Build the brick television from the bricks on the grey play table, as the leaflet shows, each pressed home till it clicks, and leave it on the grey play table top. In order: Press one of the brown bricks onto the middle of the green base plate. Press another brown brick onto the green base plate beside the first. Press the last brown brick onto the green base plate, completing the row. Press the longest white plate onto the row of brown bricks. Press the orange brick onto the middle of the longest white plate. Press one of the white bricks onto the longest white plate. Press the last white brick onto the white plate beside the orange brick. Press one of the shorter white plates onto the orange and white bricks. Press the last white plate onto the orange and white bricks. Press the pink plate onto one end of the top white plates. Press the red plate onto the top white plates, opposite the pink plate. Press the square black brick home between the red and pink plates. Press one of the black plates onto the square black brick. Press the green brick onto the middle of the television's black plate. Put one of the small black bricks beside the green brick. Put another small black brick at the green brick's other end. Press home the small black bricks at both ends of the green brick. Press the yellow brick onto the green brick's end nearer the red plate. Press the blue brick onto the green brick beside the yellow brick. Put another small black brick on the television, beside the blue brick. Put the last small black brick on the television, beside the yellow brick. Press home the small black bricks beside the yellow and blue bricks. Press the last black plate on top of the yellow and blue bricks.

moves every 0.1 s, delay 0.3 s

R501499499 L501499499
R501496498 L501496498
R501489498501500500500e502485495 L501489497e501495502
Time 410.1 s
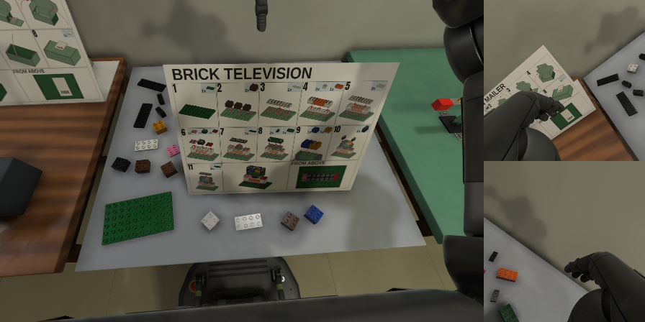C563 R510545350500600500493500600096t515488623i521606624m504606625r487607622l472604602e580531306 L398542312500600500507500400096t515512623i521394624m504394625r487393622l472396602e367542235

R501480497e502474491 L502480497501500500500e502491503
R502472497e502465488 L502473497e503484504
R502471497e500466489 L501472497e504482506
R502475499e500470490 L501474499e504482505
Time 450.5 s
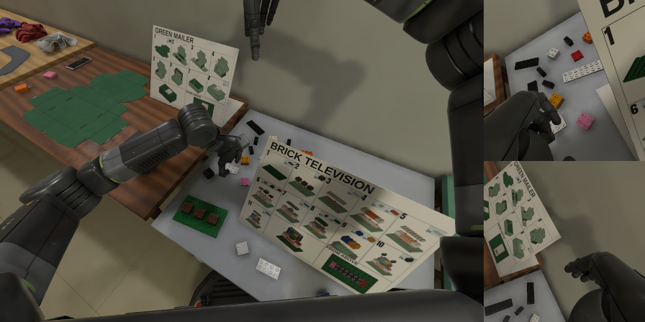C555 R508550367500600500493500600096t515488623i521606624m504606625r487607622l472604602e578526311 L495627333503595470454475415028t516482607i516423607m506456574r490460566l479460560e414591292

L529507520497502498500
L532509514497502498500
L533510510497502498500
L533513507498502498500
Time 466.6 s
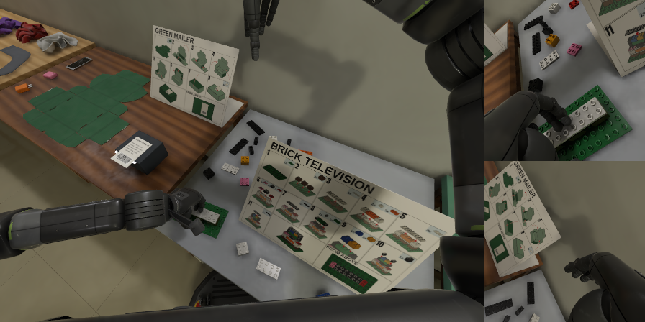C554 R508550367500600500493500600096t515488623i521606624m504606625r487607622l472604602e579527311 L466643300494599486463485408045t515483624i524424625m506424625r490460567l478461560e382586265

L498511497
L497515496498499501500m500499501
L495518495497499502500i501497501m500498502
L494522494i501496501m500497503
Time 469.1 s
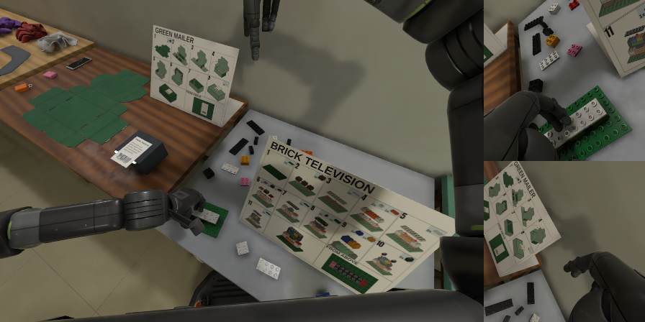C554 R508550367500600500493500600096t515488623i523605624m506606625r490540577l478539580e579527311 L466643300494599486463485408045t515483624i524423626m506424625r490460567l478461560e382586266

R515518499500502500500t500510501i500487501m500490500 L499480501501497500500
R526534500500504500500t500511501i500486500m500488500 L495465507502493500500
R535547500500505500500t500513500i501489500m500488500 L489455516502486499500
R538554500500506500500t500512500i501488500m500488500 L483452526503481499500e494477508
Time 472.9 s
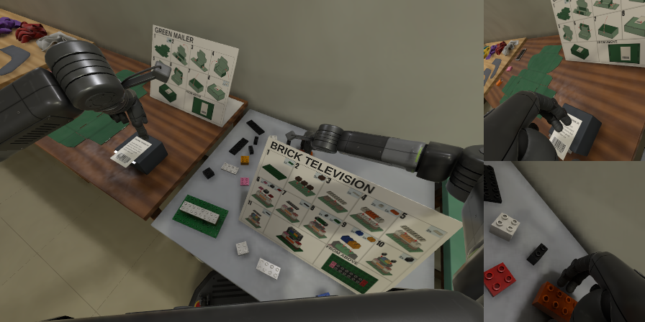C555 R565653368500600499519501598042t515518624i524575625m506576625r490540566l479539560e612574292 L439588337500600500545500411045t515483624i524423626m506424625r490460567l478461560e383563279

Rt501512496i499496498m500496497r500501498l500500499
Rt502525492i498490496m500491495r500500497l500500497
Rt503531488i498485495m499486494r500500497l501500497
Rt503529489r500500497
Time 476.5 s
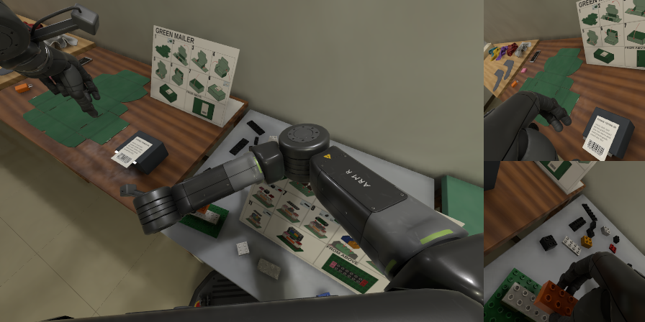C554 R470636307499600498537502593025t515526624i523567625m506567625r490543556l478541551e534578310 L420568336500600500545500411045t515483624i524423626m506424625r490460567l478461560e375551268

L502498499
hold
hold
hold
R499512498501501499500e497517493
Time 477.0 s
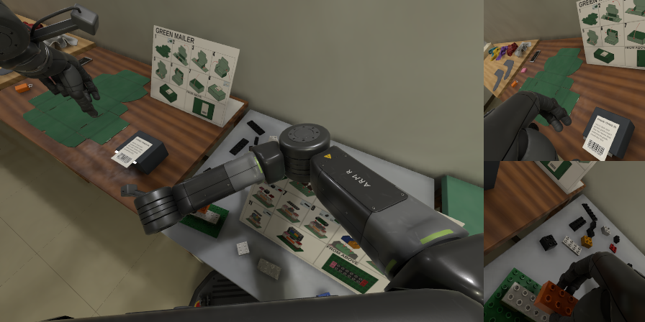C554 R470636307499600498537502593025t515526624i523567625m506567625r490543556l478541551e535578310 L420568336500600500545500411045t515483624i524423626m506424625r490460567l478461560e375551268

R498523497502501499500e497530486
R499521496e498526488
hold
hold
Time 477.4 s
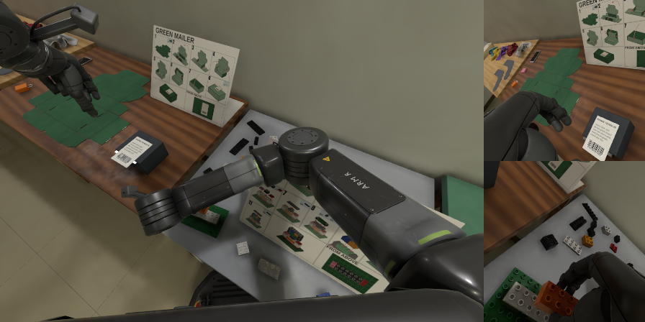C554 R469639307500600498537502593025t515526624i523567625m507567625r490543556l478541551e535580309 L420568336500600500545500411045t515483624i524423626m506424625r490460567l478461560e375551268

hold
hold
R501503500501501501500e500505497
R501507500502501501500e500511494
R501507499502501501500e501512493
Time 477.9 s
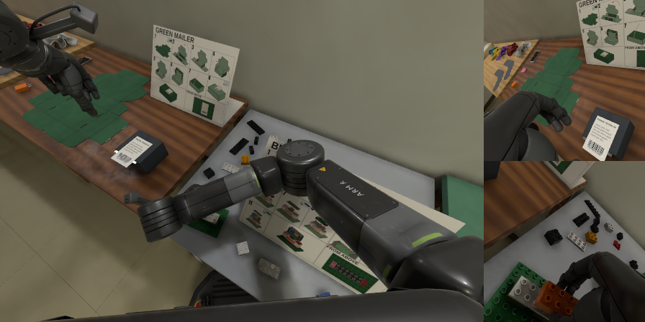C554 R469643306500600499537500593025t515526624i523567625m507567625r490543556l478541551e534586306 L420568336500600500545500411045t515483624i524423626m506424625r490460567l478461560e375551268

R501504499e500510495
R501502500e500506497
R501503500
hold
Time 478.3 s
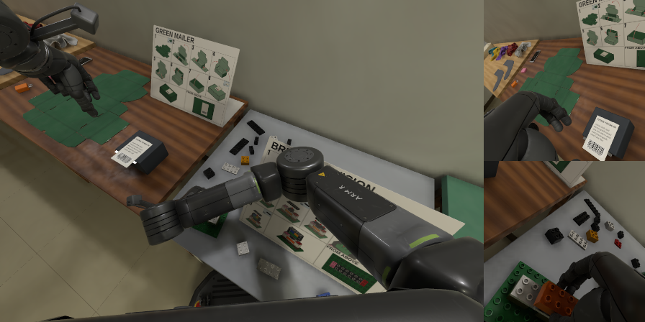C554 R469645306499600502538499592025t515526624i523567625m507567625r490543556l478541551e535590304 L420568336500600500545500411045t515483624i524423626m506424625r490460567l478461560e375551268

R501500499
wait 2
R501503499
R501506499
R501509499
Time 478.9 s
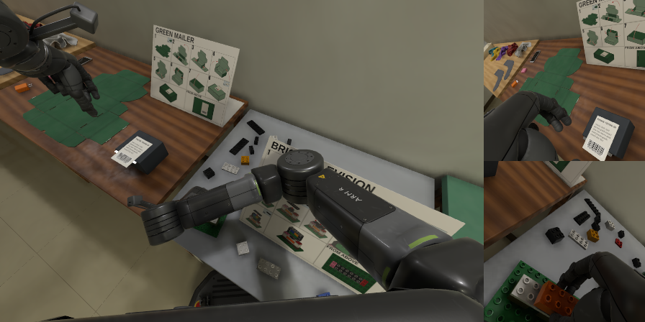C554 R469646307499600502539499592025t515526624i523567625m507567625r490543556l478541551e535591304 L420568336500600500545500411045t515483624i524423626m506424625r490460567l478461560e375551268

R501512499499500499500
R501515499
R502516499498499499500
hold
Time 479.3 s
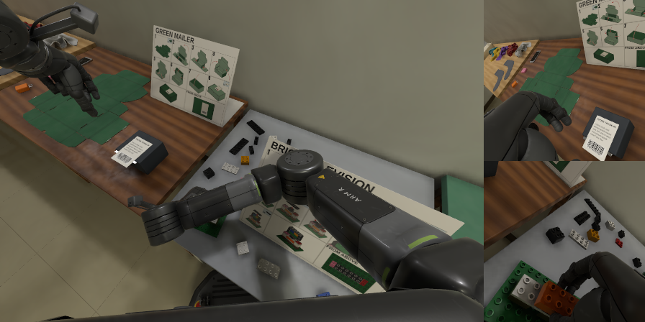C554 R469647307499600502539498592025t514526624i523566625m506567625r490543556l478541551e535591304 L420568336500600500545500411045t515483624i524423626m506424625r490460567l478461560e375551269

R502514498
hold
hold
hold
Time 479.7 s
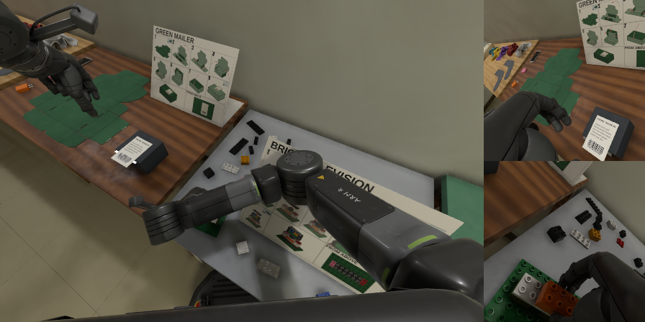C554 R469648307499600502538499592025t514526624i523566625m506566624r490543556l478541551e535591304 L420568336500600500545500411045t515483624i524423626m506424625r490460567l478461560e375551269

R501506499500500500500t502516496i499492498m500493498
R501500499t501500500i500499500m500499500
R501499499t500499500i500501500m500501500
R501499499500500500500t500499500i500501500m500501500
Rt500499500i500502500m500502500
R501498499t500498500i500503500m500502500
R501489500t500493500i500507500m500507500r500499504l500499503
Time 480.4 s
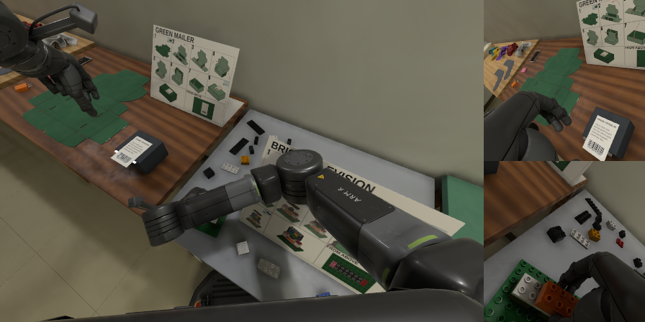C554 R469647307499600502538499592029t515524624i523567625m507568625r490543556l478541551e535591304 L420568336500600500545500411045t515483624i524423626m506424625r490460567l478461560e375551268

R501480500t500494500
R501477500m500505501r500498507l501498506
R501481499t501499500i500502500l501499503
R500487499r500501503
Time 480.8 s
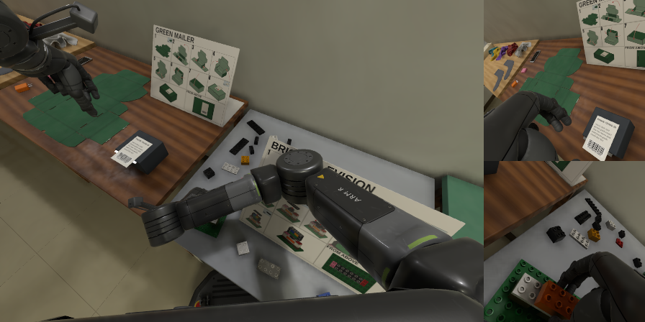C554 R469646307499600502538498592036t514521624i523572625m507571625r490543557l478541551e535591304 L420568336500600500545500411045t515483624i524423626m506424625r490460567l478461560e375551268

Rr500500502l500500502
R501499499r500500502l500499502
Rl500500502
Rr500499501l500500502
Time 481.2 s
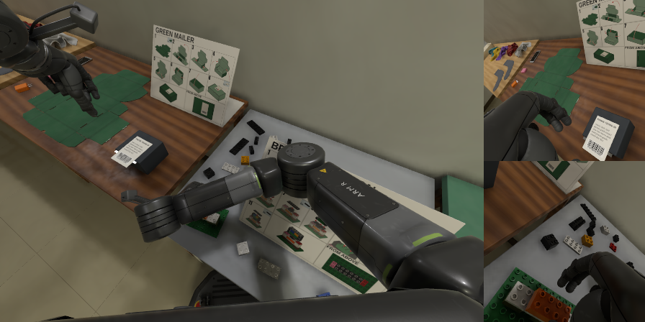C554 R469639307499600502538499592044t515517624i523576625m507576625r490541563l479539556e535587306 L420568336500600500545500411045t515483624i524423626m506424625r490460567l478461560e375551268

Rr500499501
hold
Re497489504
Re493475509
Re490465511
Re488463510
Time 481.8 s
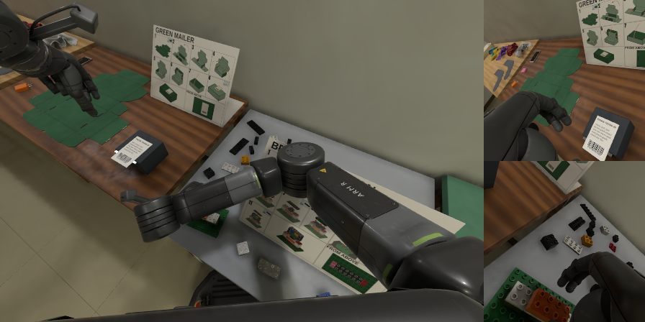C554 R469639307499600502538498592044t515517624i524576625m507576625r490540566l478539560e534587306 L420568336500600500545500411045t515483624i524423626m506424625r490460567l478461560e375551268

Re486461508
Re485461505
Re486466502
hold
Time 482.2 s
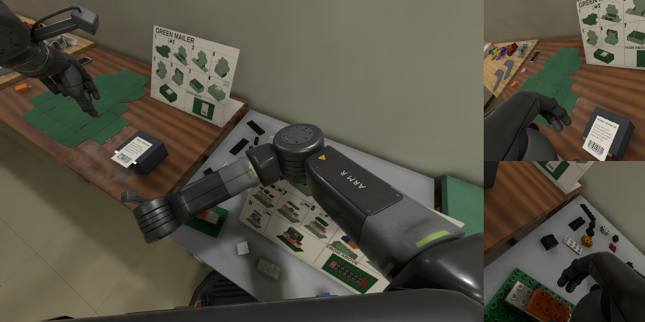C554 R469639307499600502538498592044t515517624i524576625m507576625r490540566l478539560e531576309 L420568336500600500545500411045t515483624i524423626m506424625r490460567l478461560e375551268

hold
hold
R508486508500498500500e513499505 L502499499
R515474519500496500500e531501511
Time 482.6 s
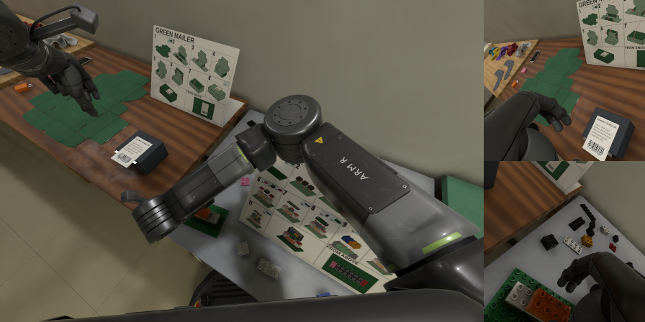C554 R469639307499600502538498592044t515517624i524576625m507576625r490540566l478539560e527563311 L420568336500600500545500411045t515483624i524423626m506424625r490460567l478461560e375551268

R525472535500494500500e549508514
R532480547500493500500e556509512
R535486557500493500500e556498510
R533489559500493500500e549487507
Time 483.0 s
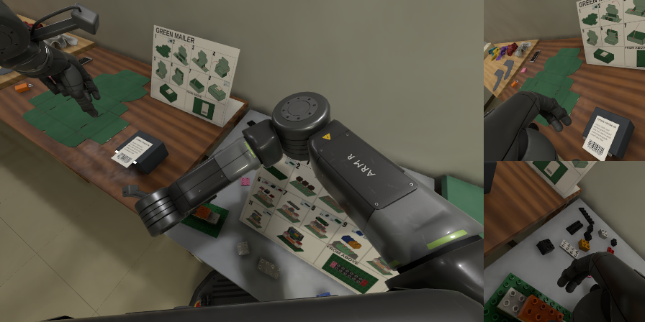C554 R472634310499600502536498593044t515517624i524576625m507576625r490540566l478539560e533563313 L420568336500600500545500411045t515483624i524423626m506424625r490460567l478461560e376551268

R529493561500493500500
R526495561500493500500
R526497563500494500500
R528498563500494500500
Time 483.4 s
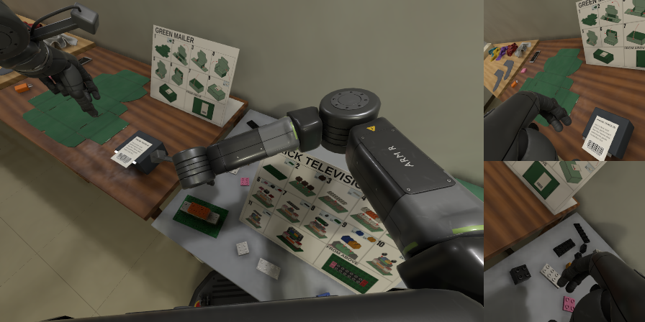C554 R484628331499600501527499596044t515517624i523576625m507576625r490540566l478539560e554562317 L420568336500600500545500411045t515483624i524423626m506424625r490460567l478461560e375551268

R532501561501493500500
R536503557501493500500
R543506551501494500500
R549509544500494501500
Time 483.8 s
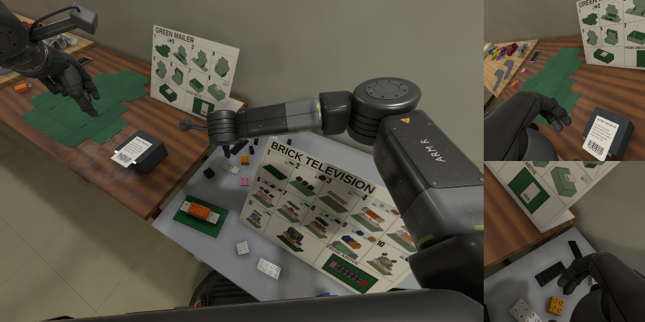C554 R494627356500600500518500598044t515517624i523576625m507576625r490540566l478539560e566558317 L420568336500600500545500411045t515483624i524423626m506424625r490460567l478461560e375551268

R556514536500494501500
R559518530500494500500
R555523521501494500500
R547527514501495500500
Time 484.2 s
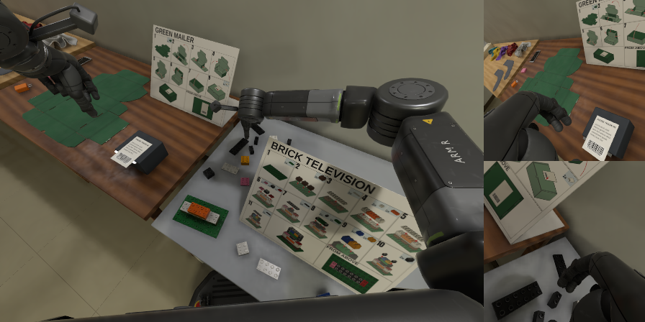C555 R510629377500600500509500600044t515517624i523576625m507576625r490540566l478539560e576558315 L420568336500600500545500411045t515483624i524423626m506424625r490460567l478461560e375551267

R531529507
R518527503500499500500
R507517501
R502506500
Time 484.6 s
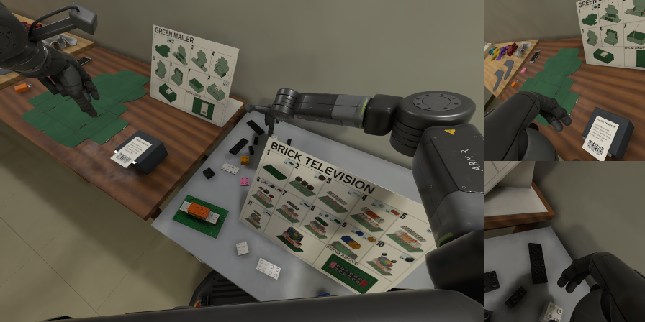C555 R532638387500600500500500600044t515517624i523576625m507576625r490540566l478539560e586562312 L420568336500600500545500411045t515483624i524423626m506424625r490460567l478461560e374551267

hold
hold
hold
R500509499
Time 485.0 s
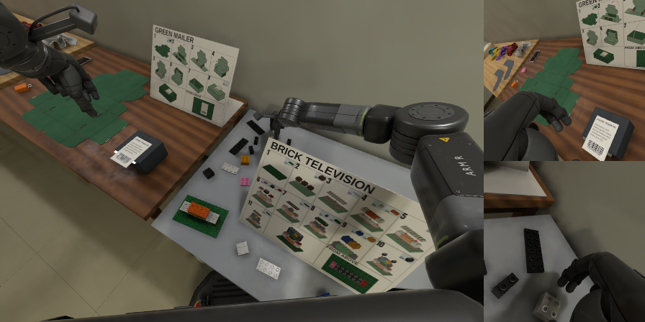C555 R536646389500600500499500600044t515517624i523576625m507576625r490540566l478539560e587566311 L420568336500600500545500411045t515483624i524423626m506424625r490460567l478461560e375551267

R500518498
R500523498
R500517500
R500510499
R501502499
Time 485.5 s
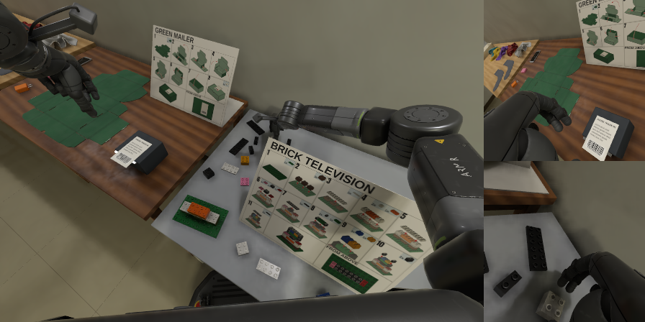C555 R536650388500600500499500600044t515517624i523576625m507576625r490540566l478539560e586568311 L420568336500600500545500411045t515483624i524423626m506424625r490460567l478461560e375551267

hold
Rt500503500i500497500m500497500
Rt500508500i500492500m500491500
Rt500512500i500488500m500488500
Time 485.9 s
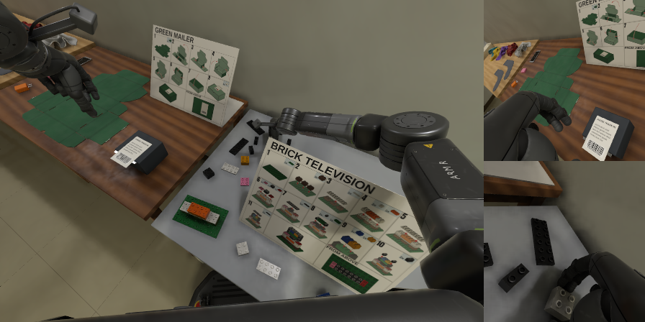C555 R536655388500600500499500600044t515517624i523576625m507576625r490540566l478539560e584571311 L420568336500600500545500411045t515483624i524423626m506424625r490460567l478461560e375551267

Rt500511500i500488500m500488500
Rt500501500i500499500m500499500
Rt501511497i499496498m499495497r500500499l501500499
Rt502523493i498491497m499490495r500500497l501500497
